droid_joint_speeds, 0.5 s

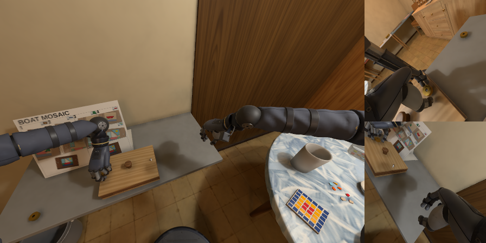R joints 101 53 -109 121 72 -44 30, 483 -124 174, 0 0 -100, 70 71 0, 21, tips 15 29 124, 24 64 125, 6 64 125, -10 40 66, -22 39 60. L joints 84 60 -106 95 107 -99 -144, 390 354 68, 0 0 -100, 100 3 0, 34, tips 15 -22 124, 24 -72 126, 6 -71 126, -10 -41 64, -22 -40 57. Torso joints 699. Base. Camera 134 -1 617, 73 0 -68, -1 -100 0

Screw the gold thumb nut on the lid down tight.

[0.00, 0.00, 0.00, 0.00, 0.00, 0.00, 0.00, 0.78, 0.000, 0.000, 0.000, 0.000, 0.000, 0.000, 0.000, 0.000, 0.000, 0.000, 0.000, 0.000, 0.000, 0.000, 0.000, -0.14, 0.45, 0.15, 0.03, 0.50, 0.74, 1.23, 0.64, 0.000, 0.000, 0.000, 0.000, 0.000, 0.000, 0.000, 0.000, 0.000, 0.000, 0.002, 0.002, 0.001, 0.000, 0.002, 0.001, 0.000, 0.000, 0.000]
